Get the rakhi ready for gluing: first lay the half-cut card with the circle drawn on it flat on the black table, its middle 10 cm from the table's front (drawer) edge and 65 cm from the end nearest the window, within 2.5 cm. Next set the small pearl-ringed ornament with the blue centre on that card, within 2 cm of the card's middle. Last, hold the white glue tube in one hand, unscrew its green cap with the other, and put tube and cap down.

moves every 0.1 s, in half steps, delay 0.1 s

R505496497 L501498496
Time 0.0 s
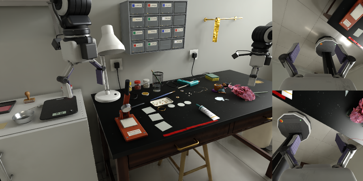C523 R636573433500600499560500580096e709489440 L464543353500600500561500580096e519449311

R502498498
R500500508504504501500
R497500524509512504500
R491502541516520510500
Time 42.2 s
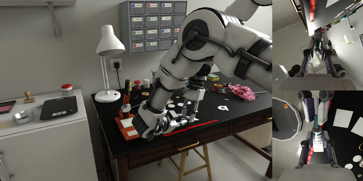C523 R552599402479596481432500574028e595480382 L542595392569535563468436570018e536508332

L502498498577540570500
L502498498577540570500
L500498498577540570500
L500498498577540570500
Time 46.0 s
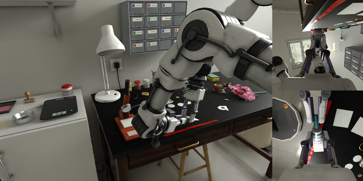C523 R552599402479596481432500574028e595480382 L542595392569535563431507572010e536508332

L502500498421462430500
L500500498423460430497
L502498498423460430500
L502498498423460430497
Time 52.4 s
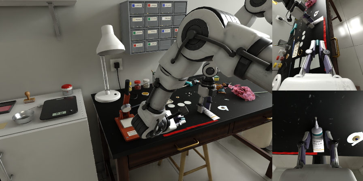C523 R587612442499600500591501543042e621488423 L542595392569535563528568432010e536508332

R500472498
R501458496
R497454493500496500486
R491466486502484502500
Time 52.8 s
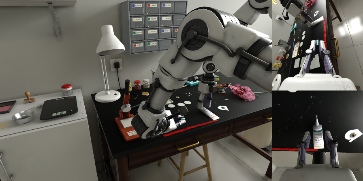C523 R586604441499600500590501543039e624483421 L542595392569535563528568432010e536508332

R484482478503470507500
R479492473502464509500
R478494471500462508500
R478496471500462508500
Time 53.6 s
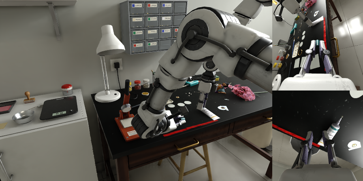C523 R577602431488599500557507582028e617478411 L542595392569535563528568432010e536508332

R478494471502462511500
R477496473502462511500
R477496473502462509500
R478496471500462508500
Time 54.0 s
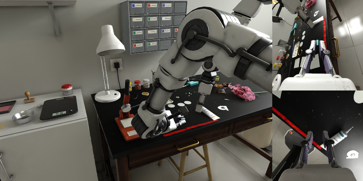C523 R572601426482598497532509594028e613478407 L542595392569535563528568432010e536508332

R478494471500462508500
R480494471500462508500
R478496471502462511500
R478496471502462511500
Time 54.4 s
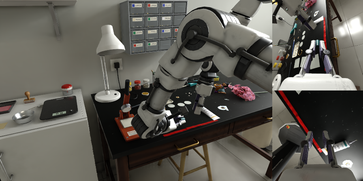C523 R568600420478597493505509599028e609477402 L541595392569535563528568432010e536508332

R478496471502460509500
R478496471500460508500
R480496471500462508500
R480496471500462510500
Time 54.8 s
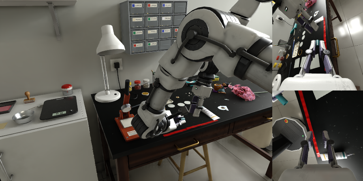C523 R563600414475596487477507597028e605478398 L541595392569535563528568432010e536508332

R480496471502462511500
R480496471502462509500
R478496471502462509500
R478496471500462508500
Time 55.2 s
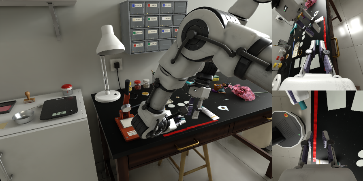C523 R558599408474595481451503587028e601479393 L541595392569535563528568432010e536508332

R478494471500464508500
R476490470501472506500
R470486467501482506494
R470484467499490504500
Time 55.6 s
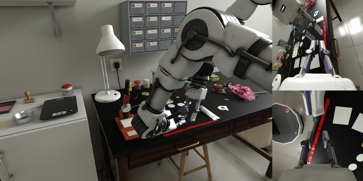C523 R553598402474594477434500575027e597479386 L541595392569535563528568432010e536508332

R473486472
R480488479500500500500
R487492485
R494494490
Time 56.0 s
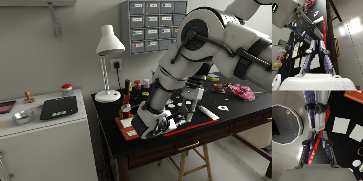C523 R548596398474594476432500574022e594480379 L541595392569535563528568432010e536508332

hold
hold
R502498500500500500487
hold
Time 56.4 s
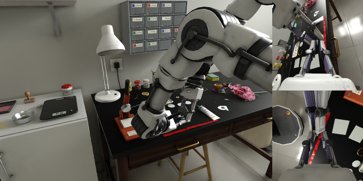C523 R548595397474594476433500574020e594479378 L541595392569535563528568432010e536508332

hold
hold
hold
R500498498500500502497
hold
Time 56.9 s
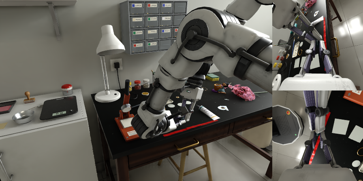C523 R548595398474594476432500574012e594479379 L541595392569535563528568432010e536508332

hold
L502500498500500500530
hold
hold
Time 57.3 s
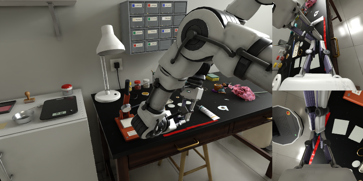C523 R547595397474593476433500574012e594479379 L541595392569535563528568432022e536508332

R502500498
hold
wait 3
R502498498 L500496498
R509502504 L495494493
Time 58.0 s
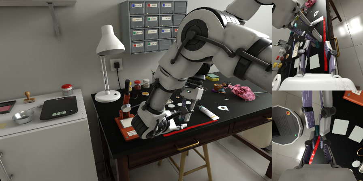C523 R548595398473593476433500574012e594479379 L541595392569535563528568432040e536508332

R517506514500500498500 L488492487
R525512528503500497500 L481490482
R526516539508500492500 L478486479
R524518550516500483500 L476484476
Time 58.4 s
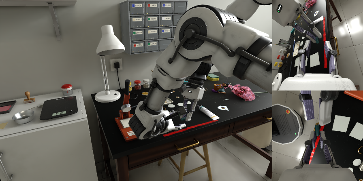C523 R551597402475594477432500574012e596480386 L538593389569535563528568432040e532506329

R519516563524500476500 L477486474
R515516571526500473500 L480488477
R515518571527500471500 L485490482
R513524560524500476500 L492494492
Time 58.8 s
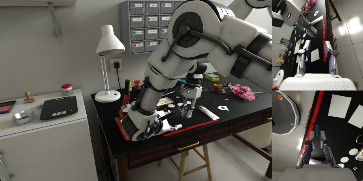C523 R555601415491599491432501574012e595484391 L534591384569535563528568432040e529504324

R511530543520500482500
R507538524
R503540507
R500532498
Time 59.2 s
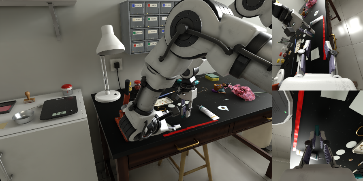C523 R557608423502600501432500573012e591490394 L533590384569535563528568432040e528504324

R500518498
R500506498
hold
hold
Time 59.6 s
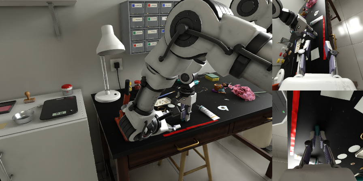C523 R557612423502600502432500574012e590492394 L533590384569535563528568432040e528504324

R502498498500500500512
hold
hold
hold
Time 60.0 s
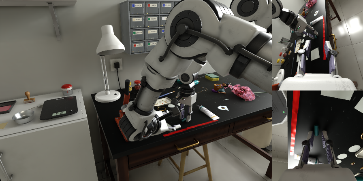C523 R557612423502600502432500574024e590492394 L533590384569535563528568432040e528504324

hold
hold
R500492498
R500480498
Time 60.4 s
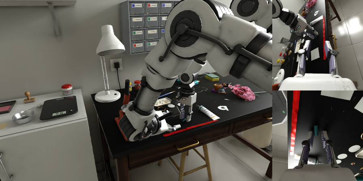C523 R557612423502600502432500574024e590492394 L533590384569535563528568432040e528504324

R502462498
R502448498
R502434498500500500536
R500422498
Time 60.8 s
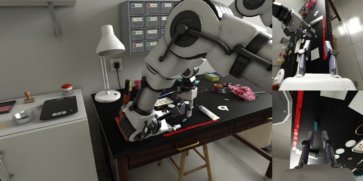C523 R557602423502600502432500573026e594485391 L533590384569535563528568432040e528504324

R500424500
R502444500
R502468498
hold
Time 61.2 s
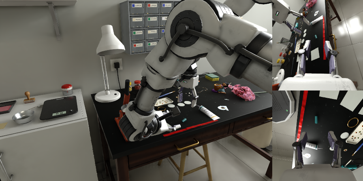C523 R557590423502600502432500574060e599478388 L533590384569535563528568432040e528504324

hold
hold
hold
hold
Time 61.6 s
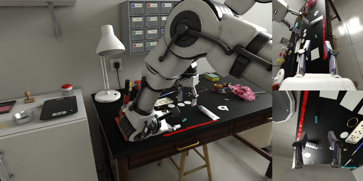C523 R557590423502600502432500573060e599478388 L533590384569535563528568432040e528504324

hold
hold
hold
hold
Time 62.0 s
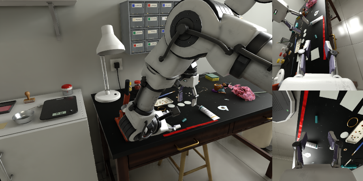C523 R557590423502600502432500573060e599478388 L533590384569535563528568432040e528504324

done
